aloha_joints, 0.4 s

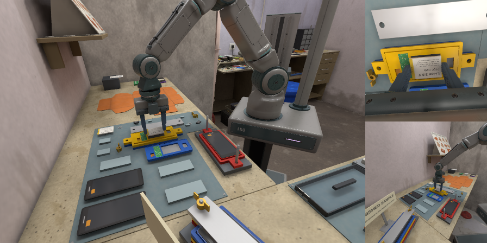R joints 59 31 23 103 -16 48 -75, 438 -332 45, 0 0 -100, -72 69 0, 59. Torso joints 419. Base. Camera 879 37 371, -77 -43 -47, -47 88 -4
[1.029, 0.548, 0.403, 1.802, -0.274, 0.846, -1.303, 0.54, 0.419, 0.000, 0.000, 0.000]

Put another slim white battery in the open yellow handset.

[1.025, 0.558, 0.398, 1.808, -0.279, 0.832, -1.298, 0.49, 0.419, 0.000, 0.000, 0.000]
